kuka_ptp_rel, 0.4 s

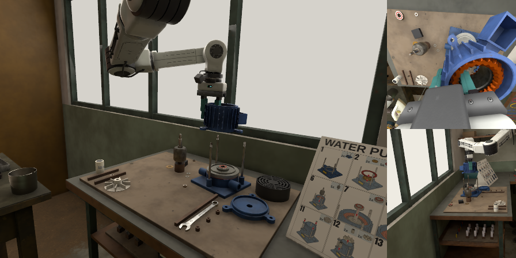R joints -91 73 91 123 -74 -100 -62, 624 167 270, -1 2 -100, 51 -86 -3, 39. Torso joints 566. Base. Camera 114 -444 378, 57 80 -20, 82 -58 4

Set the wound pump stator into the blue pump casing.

PTP_REL {A1 1.86, A2 -3.23, A3 1.38, A4 -1.02, A5 3.38, A6 -0.52, A7 -12.17}
GRIP(0.0)
SET_torso({t1 1.1})
